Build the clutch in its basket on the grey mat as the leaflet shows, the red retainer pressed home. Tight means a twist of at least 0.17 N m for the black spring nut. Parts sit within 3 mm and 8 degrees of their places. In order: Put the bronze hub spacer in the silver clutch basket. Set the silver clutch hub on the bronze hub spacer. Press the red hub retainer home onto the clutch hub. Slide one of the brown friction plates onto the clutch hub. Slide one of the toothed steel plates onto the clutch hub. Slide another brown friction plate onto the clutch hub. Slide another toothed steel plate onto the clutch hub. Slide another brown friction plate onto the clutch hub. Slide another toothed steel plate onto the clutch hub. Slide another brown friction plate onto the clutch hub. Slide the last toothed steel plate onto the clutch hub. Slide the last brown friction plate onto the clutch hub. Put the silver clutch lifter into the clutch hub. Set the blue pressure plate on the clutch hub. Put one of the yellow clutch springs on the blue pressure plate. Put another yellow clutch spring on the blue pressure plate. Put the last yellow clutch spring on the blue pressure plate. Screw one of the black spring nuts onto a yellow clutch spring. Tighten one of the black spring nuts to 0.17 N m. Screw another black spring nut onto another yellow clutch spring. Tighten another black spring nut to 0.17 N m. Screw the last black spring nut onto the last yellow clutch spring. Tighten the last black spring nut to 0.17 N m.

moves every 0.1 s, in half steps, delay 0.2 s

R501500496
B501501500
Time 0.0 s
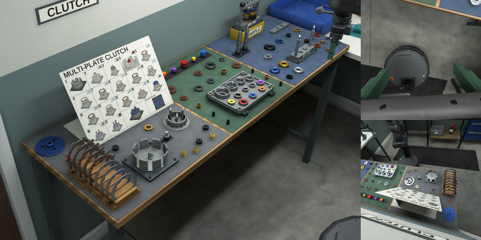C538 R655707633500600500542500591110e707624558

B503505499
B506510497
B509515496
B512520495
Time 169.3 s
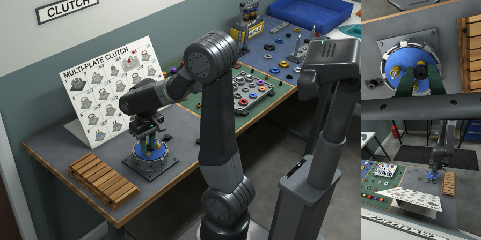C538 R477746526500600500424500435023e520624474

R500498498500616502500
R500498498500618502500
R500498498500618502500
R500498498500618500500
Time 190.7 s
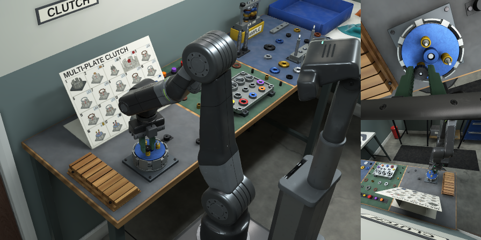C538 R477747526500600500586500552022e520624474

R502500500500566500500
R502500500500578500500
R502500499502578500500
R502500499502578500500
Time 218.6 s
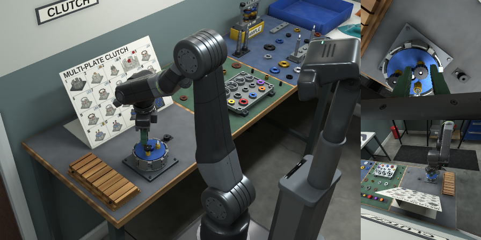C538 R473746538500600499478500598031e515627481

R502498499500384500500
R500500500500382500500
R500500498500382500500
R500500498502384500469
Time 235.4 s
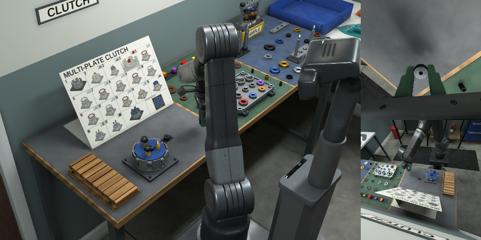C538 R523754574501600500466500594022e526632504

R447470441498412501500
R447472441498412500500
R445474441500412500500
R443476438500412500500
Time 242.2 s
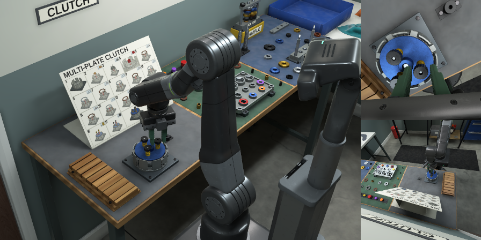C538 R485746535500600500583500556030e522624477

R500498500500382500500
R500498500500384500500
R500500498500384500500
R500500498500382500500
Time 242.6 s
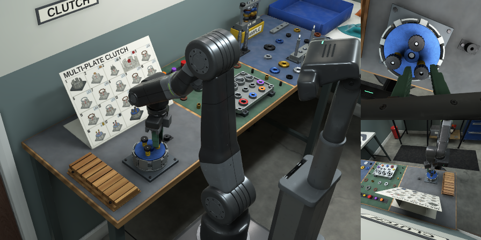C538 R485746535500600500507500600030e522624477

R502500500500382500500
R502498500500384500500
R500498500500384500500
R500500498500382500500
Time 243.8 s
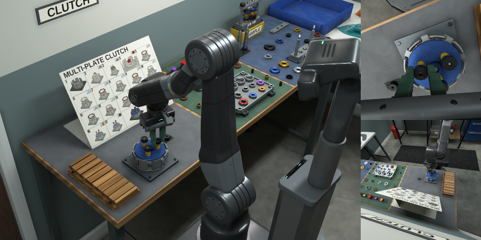C538 R485746535501600500416500445023e521625477

hold
hold
hold
R502498500
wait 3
R500498500500550500500
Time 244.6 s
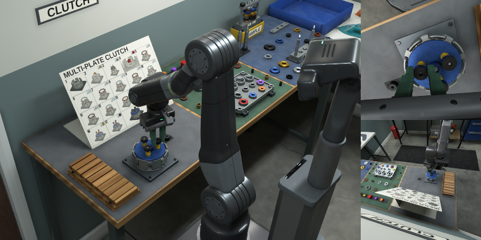C538 R485746535500600500416500446023e521625477

R500498500500600500500
R502498500502616500500
R502498500502618500500
R502498500500618500500
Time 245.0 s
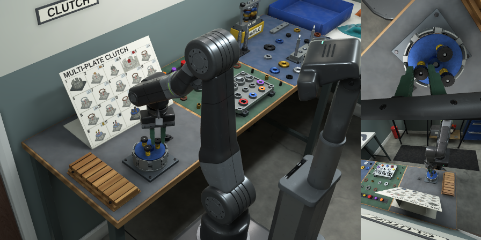C538 R485746535500600500400500502023e521625477

R502498500500616500500
R502498500500616500500
R502498500500618500500
R502498499500618500500
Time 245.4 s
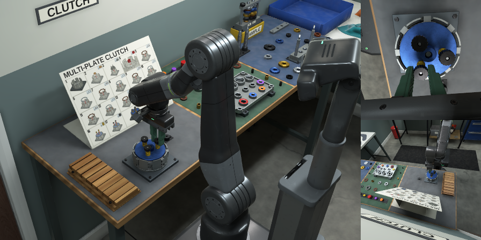C538 R485746535500600500439500580023e521625477

R502498499500618500500
R502498499500618500500
R502498499500618500500
R502498499500616500500
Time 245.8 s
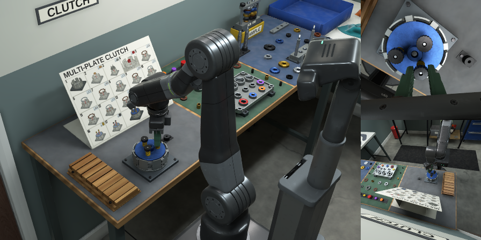C538 R485746535500600500525500597023e522625477

R502498499500616500500
R502498499500618500500
R502498499500618500500
R500498498500618500500
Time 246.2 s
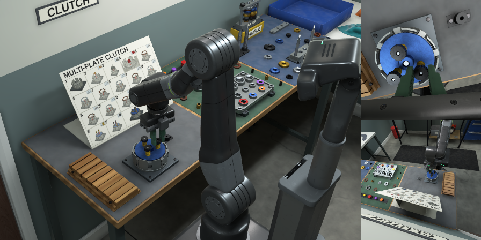C538 R485746535500600500591500541023e522625477

R500498498500618500500
R500498498500616500500
R500500498500616500500
R500500498500618500500
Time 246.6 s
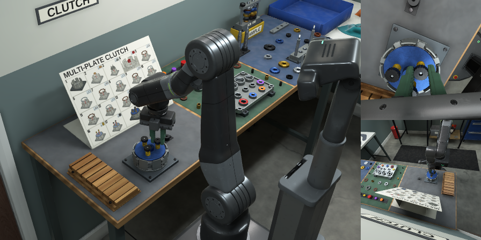C538 R485746535500600500589500454023e521625477

R500500498500618500500
R500500498500618500500
R500498498500618500500
R500498498500616500500
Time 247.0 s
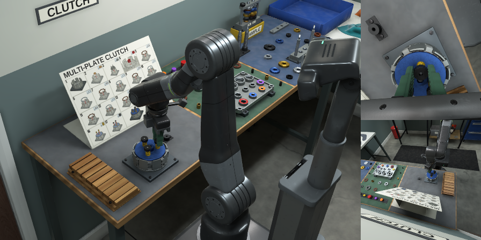C538 R485746535500600500519500402023e521625477

R500498500500608500510
R500498500500568500508
R500498500500524500500
hold
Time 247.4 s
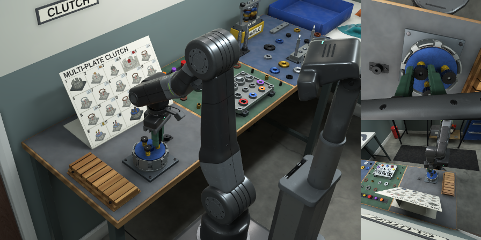C538 R485746535500600500448500414023e521625477

hold
R500500498
R500500498500492500500
R502500499500450500500
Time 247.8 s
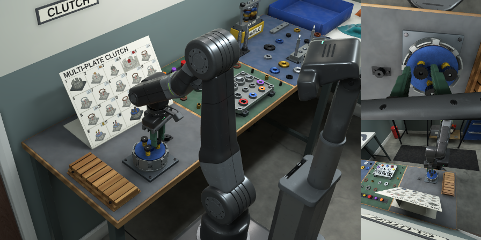C538 R485746535500600500447500415031e521625477

R502500499500406500500
R500500500500386500500
R500498500500382500500
R500498500500382500500
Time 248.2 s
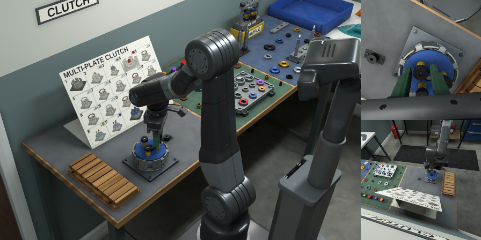C538 R485746535500600500504500400031e521625477

R500500498500384500500
R500500498500384500500
R500498498500382500500
R502498500500382500500
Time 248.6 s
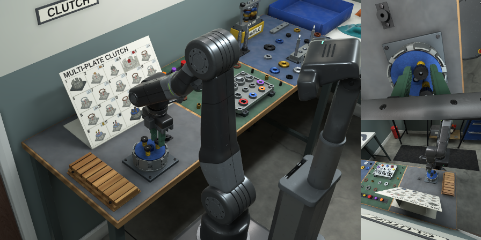C538 R485746535500600500580500441031e521625477

R502500500500382500500
R500500498500384500500
R500500498500384500500
R500498500500382498500
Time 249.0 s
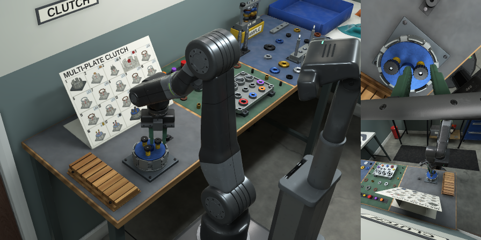C538 R485746535500600500597500526031e522625477

R500498500500382498500
R500500498500382500500
R500500498500384500500
R502500500500384500500
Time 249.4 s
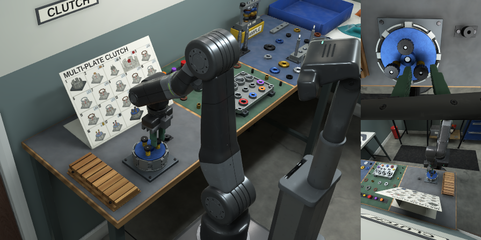C538 R485746535500600500539500592031e522625477

R500498500500382500500
R500498498500382500500
R500500498500382500500
R502500500500384500500
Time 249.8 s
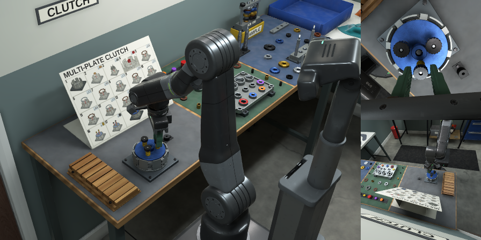C538 R485746535500600500452500588031e522625477

R500500500500384500500
R500500498500382500500
R500498498502382500469
R502498500502384500500
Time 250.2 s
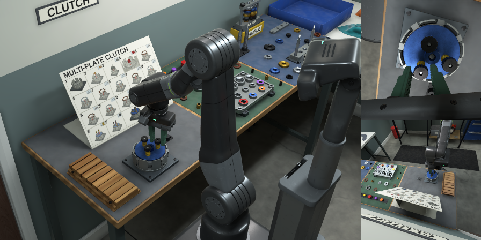C538 R485746535500600500402500518031e521625478

R502500500500392500500
R500500500500432500500
R500500498500476500500
hold
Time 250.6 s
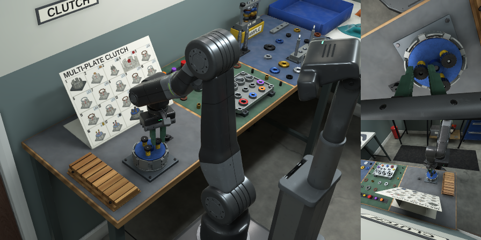C538 R485746535500600500415500447023e522625477

hold
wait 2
R500500498500550500500
R500500498500600500500
R500500498500616502500
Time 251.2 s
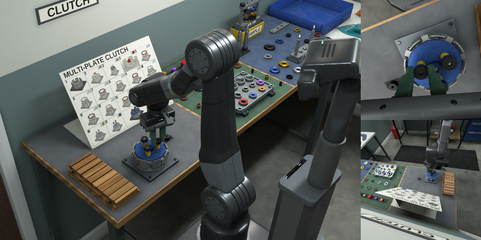C538 R485746535500600500409500459023e521625477

R500500500500618502500
R500500500500618500500
R500500500500616500500
R500500498500616502500
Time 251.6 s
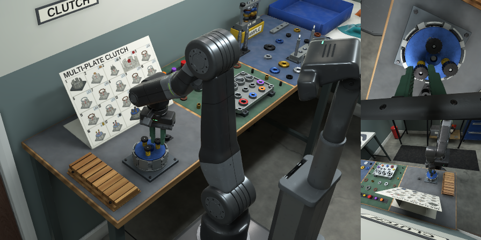C538 R485746535501600500411500546023e521625477

R500500498500618500500
R500500500500618500500
R500500500500618500500
R500500500500618500500
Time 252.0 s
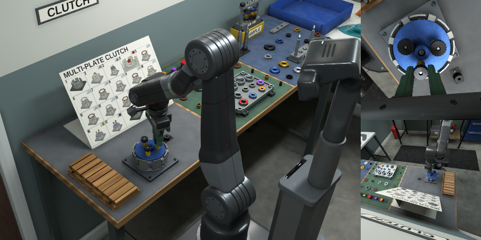C538 R485746535500600500480500598023e521625477

R500500500500616500500
R500500500500616500500
R500500500500618500500
R500500500500618500500
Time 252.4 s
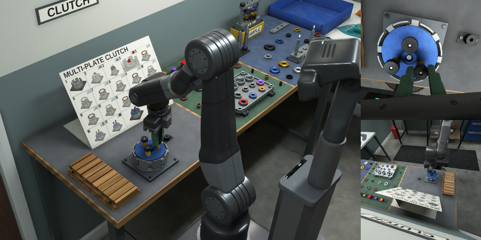C538 R485746535500600500564500577023e521625477

R500500500500618500500
R500500498500618500500
R500500498500616500500
R500500500500616500500
